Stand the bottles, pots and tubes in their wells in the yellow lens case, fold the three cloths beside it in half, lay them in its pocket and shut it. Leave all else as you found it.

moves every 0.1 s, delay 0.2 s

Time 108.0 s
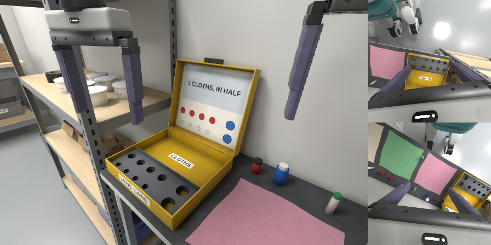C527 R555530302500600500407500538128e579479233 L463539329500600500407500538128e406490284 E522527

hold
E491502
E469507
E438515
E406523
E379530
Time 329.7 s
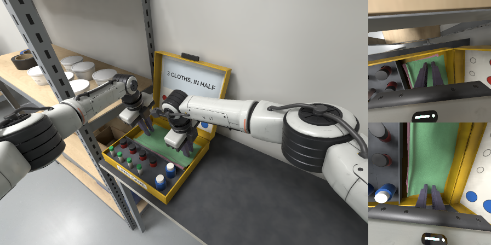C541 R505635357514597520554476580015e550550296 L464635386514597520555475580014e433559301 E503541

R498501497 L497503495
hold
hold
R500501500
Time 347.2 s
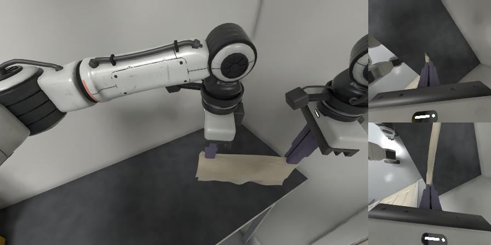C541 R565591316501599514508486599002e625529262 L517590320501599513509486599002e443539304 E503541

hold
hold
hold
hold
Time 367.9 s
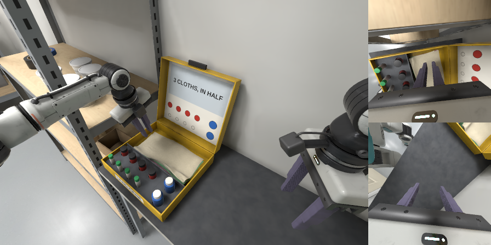C541 R559600292500600500513500599069e627536260 L467613370518596523560471574023e410557295 E503541

L517453498507500494500e491484499
L519454499507500493504
L520454502507500494500
L522455504508501494503
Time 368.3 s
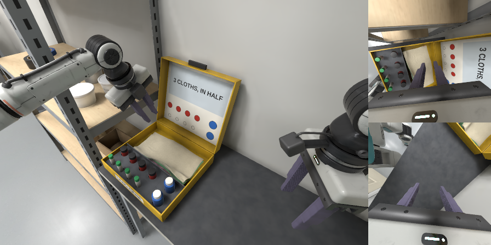C541 R559601292500600500513500599069e627536260 L475592370527590534557457570032e406550295 E503541

L525456507508501493500
L525457509508500493500
L527457511508500493500
L529459512508500493503
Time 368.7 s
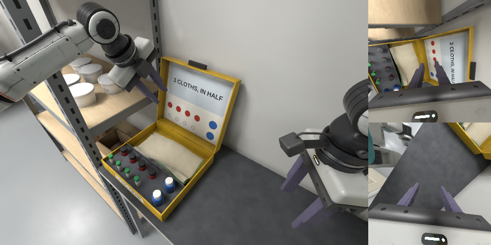C541 R559601292500600500513500599069e627536260 L484575372534584543553445565035e409545297 E503541

L531464516508500493500
L533471519508500494500
L530485520506500495500
L525499519504500497500
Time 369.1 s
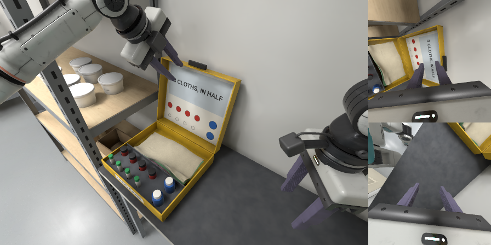C541 R559601292500600500513500599069e627536260 L500558380543573553546432557038e417541300 E503541

L517504515503500498500e512498503
L510503509e506498501
L504501504e503501500
hold
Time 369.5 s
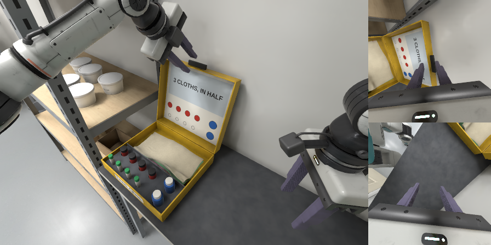C541 R559601292500600500513500599069e627536260 L506559386545571555545429555038e424540302 E503541

hold
hold
hold
Re500504500 L502500502501500499500
L505502505
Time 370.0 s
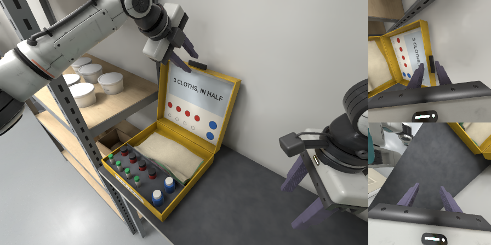C541 R559601292500600500513500599069e627536260 L507559386545570555544429554038e425540302 E503541

L507506508
L508509509501499500497
L506511508
L504508507
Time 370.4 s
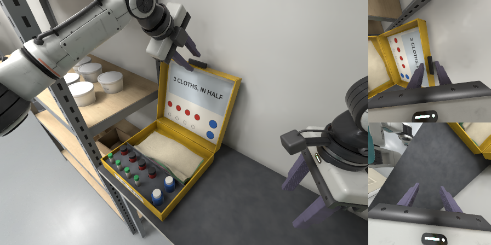C541 R560599292500600500513500599069e627536260 L509561389545569556544428554038e428541303 E503541

L503505503
L501502501500500500491
L499500498
L497499496
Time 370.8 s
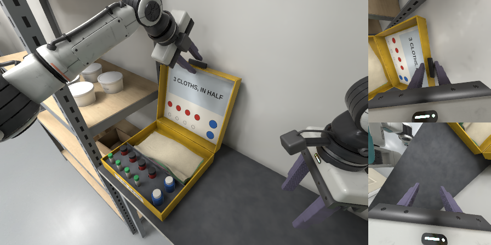C541 R559600292500600500513500599069e627536260 L511563391545569556543428554029e430541303 E503541

L495498494501500499500
L493498492
L491498490
L490498489501500499500
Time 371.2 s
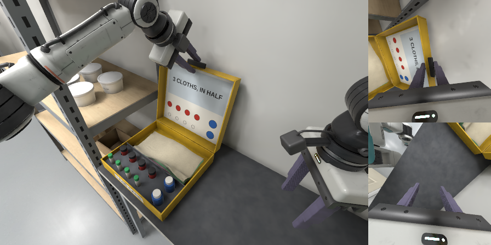C541 R559600292500600500513500599069e627536260 L509562388546568557543427553029e426543302 E503541

L490498488
L490499489
L491500490500500500500
L493501492501500499500
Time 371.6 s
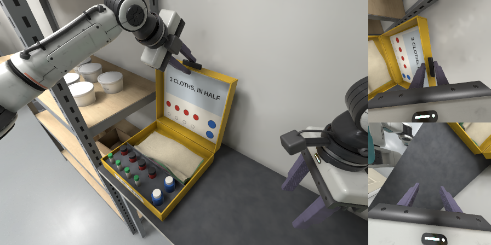C541 R559600292500600500513500599069e627536260 L504560383547566558542425552029e419544300 E503541

L496501495
hold
hold
hold
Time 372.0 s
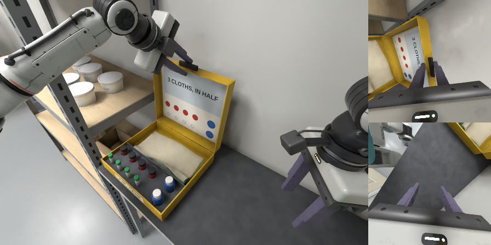C541 R559600292500600500513500599069e627536260 L503560381547565559541424551029e415545299 E503541

L499502499499500500505
L497503497500500500506
L494505493
L491508489500500500508
L487508485500500499500
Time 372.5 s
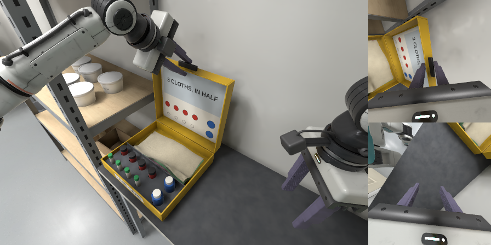C541 R559600292500600500513500599069e627536260 L501561379548564560541424550036e413546298 E503541

L484509481500500499500
L482511478500500500500
L482510478500500500500
L482510477500501499500
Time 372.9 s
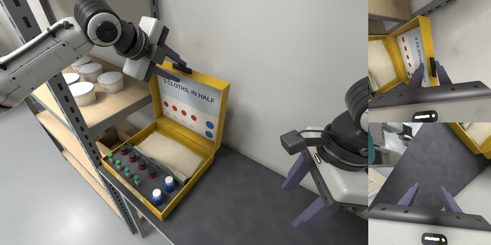C541 R559600292500600500513500599069e627536260 L495562371549562562539421548038e403550293 E503541

L482508477500501499504
L482510477500500500500
L482512478499500500505
L482514478498501501500
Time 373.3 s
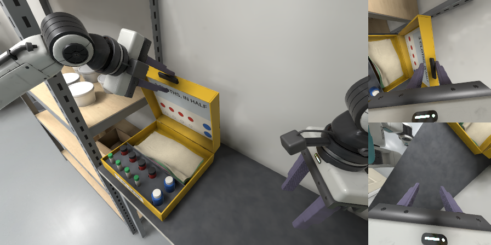C541 R559600292500600500513500599069e628536260 L487564362550560562538420546038e391553285 E503541

L483516478497502501500
L483516479496503501500
L484518479494504500500
L485521481494504500500
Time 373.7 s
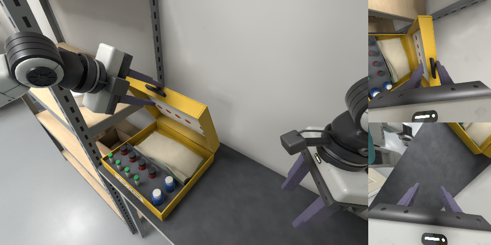C541 R559600292500600500513500599069e627536260 L479569352552560561538420547043e382554275 E503541

L486523482494504500504
L488526484494504500500
L489528486494504500500
L490532488493505500500
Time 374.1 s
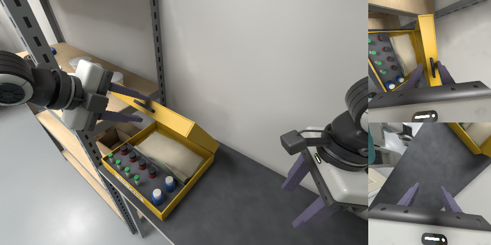C541 R560599292500600500513500599069e628536260 L471576343557562554539422548048e374553264 E503541

L492534489492505500504
L493537491492504501500
L495540492491504501503
L496543494490504502500
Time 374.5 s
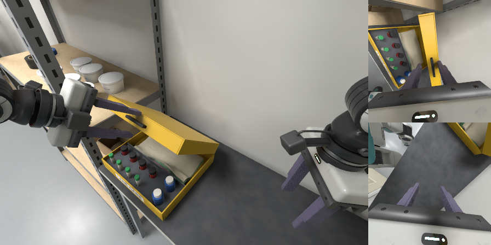C541 R560599293500600501513500599069e628536261 L466582337562562549540422548053e369552254 E503541

L498546496490504502500
L500549499490503503500
L502502506499500500500 B500500500
L507493511
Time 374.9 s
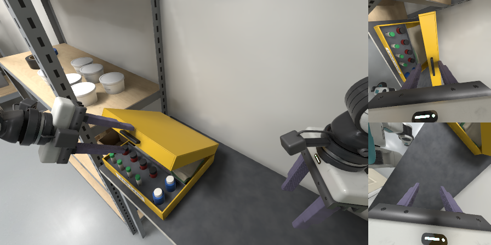C541 R560599293500600501513499599069e628536262 L461592331566561543540422548056e367550248 E503541

B500500501
L508492511499499502500
hold
hold
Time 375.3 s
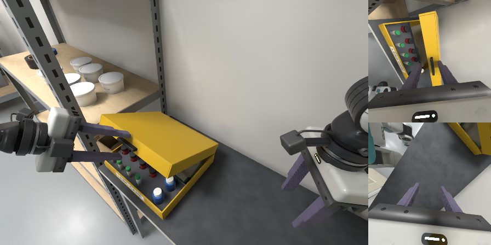C541 R560599293500600501513499599069e628536261 L461593330567561543540422548056e366549246 E503541

L501504503
R500501501
hold
hold
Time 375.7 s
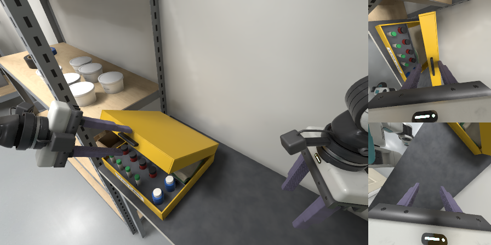C541 R560599292500600500513500599069e628536260 L462590331566561544540422548056e366549246 E503541

hold
hold
L500500502500499500500
L500497501501497500500
L501493503
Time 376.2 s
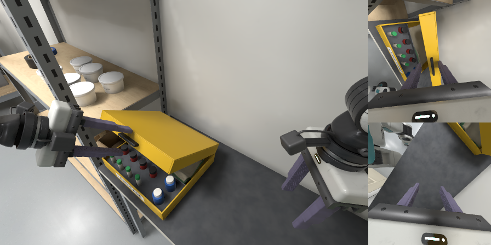C541 R559600292500600500513500599069e627536260 L461590331566561544540422548056e366549246 E503541

L503491504
L506496508
L508504510
L508508510
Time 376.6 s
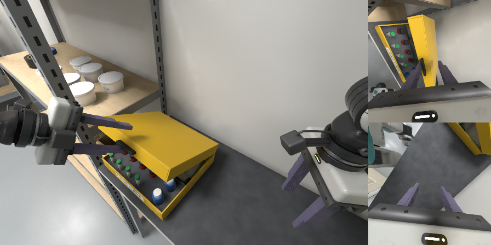C541 R560600292500600500513500599069e627536260 L463587332565561546539422549056e366550248 E503541

L507509509
L508511510
L509511512
R502502503 L510510512
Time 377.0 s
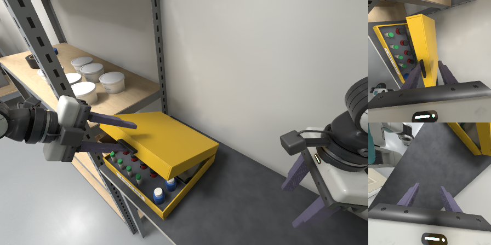C541 R560599293500600501513499599069e628536261 L464589334564562545541423549057e368552252 E503541

hold
hold
hold
L504502505
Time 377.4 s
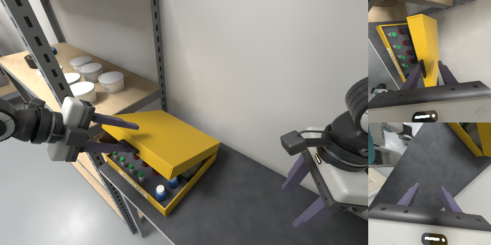C541 R560600292500600500513500599069e628536260 L465591335563563545541423549057e369553252 E503541

R500501502
hold
R500501501 L503503504
L502502503
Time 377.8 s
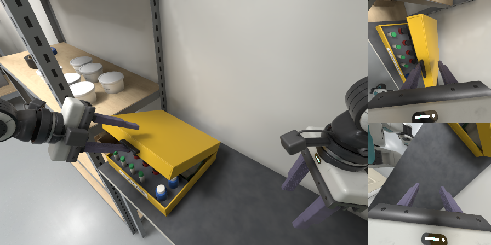C541 R560599293500600500513500599069e628536260 L465591335564562545540423549057e369553252 E503541

L500502501
L499505500
L498508499
L497512498
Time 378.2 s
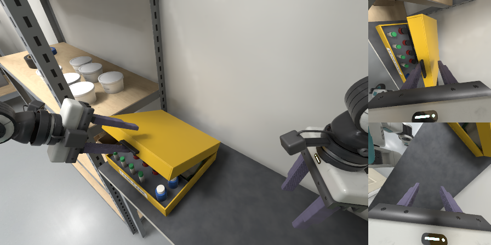C541 R559600292500600500513500599069e627536260 L464592335564561546539422549056e368553251 E503541

L496516497
L496518496500500500500
L496520496
L496520496
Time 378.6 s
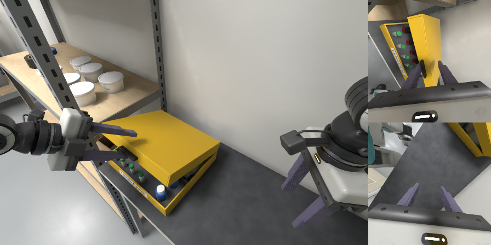C541 R559600292500600500513500599069e627536260 L463598333564561546540422549056e367553248 E503541

L497520496500500500500
L497521496
L498519497499500500500
L498518498
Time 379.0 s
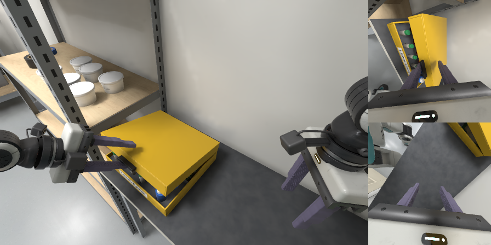C541 R559600292500600500513500599069e627536260 L461608330564562546540422549056e367553246 E503541

L499517498
L499515498
L499513498
L499512499
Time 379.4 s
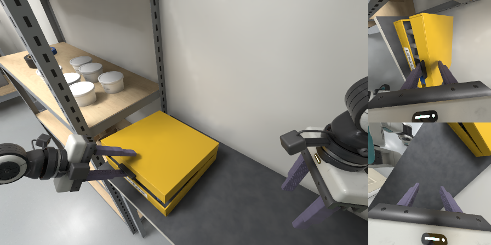C541 R559600292500600500513500599069e627536260 L460614330564562545540423549056e367555246 E503541

L500510499
L500508500500500501500
L500506500
L500505500
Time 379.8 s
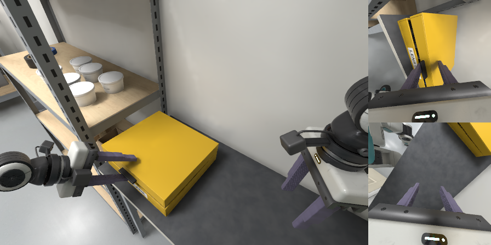C541 R559600292500600500513500599069e627536260 L460619329564562545540423549056e367557246 E503541

L500505500
L500504500
L500503500
L500503500499500500500
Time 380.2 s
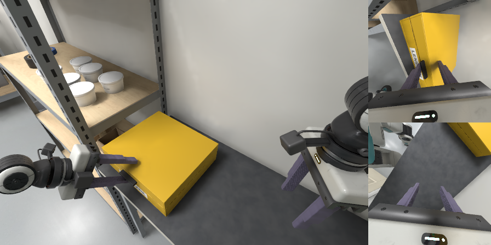C541 R559600292500600500513500599069e627536260 L460621329564562545540423549056e368558246 E503541

L500503500
hold
L500501500
hold
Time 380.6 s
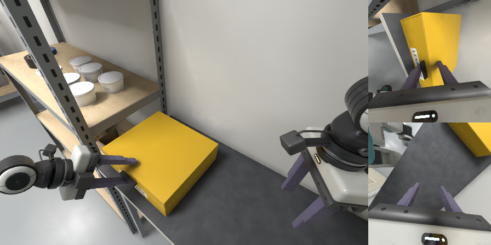C541 R559600292500600500513500599069e627536260 L460622329564563545540423550056e368558246 E503541

hold
L497498498500500500508
L495495497500500500511
L494494496
L493493495500500500517
L490490493
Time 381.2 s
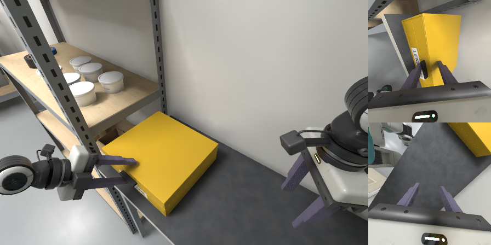C541 R559600292500600500513500599069e627536260 L459621328564563545540423550056e367556245 E503541

L488486491500500500503
L489480491499500501500
L491475493498501503500
L495472496497501504500
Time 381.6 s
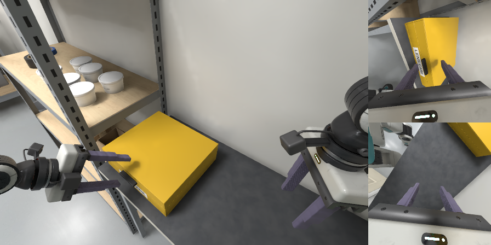C541 R559600292500600500513500599069e627536260 L454615325563563545541424550076e364549240 E503541

L498472498496501504503
L498472499496501504500
L499472498496501504500
L499476498497501503500
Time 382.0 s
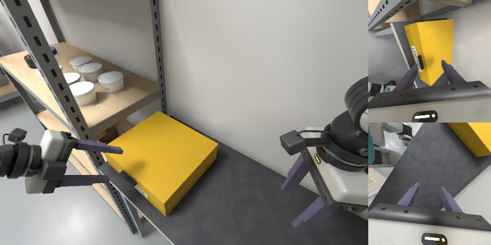C541 R559600292500600500513500599069e627536260 L452601323559570540546430554079e364545238 E503541

L499481499498501502500
L499487500498500502500
L500492500
hold
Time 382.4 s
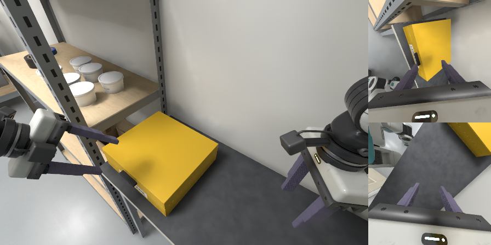C541 R559600292500600500513500599069e627536260 L451593322557573537550433556079e364544240 E503541

hold
hold
hold
hold
